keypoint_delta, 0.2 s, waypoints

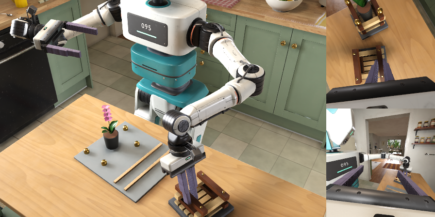R -274 570 1111, 96 7 -27, -28 13 -95, 128. L 76 869 675, 17 96 -23, -79 0 -62, 17. Base. Camera 952, 0 61 79, 100 1 0

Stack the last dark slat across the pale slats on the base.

R500500500 L500505500513500510487500490 B500500500
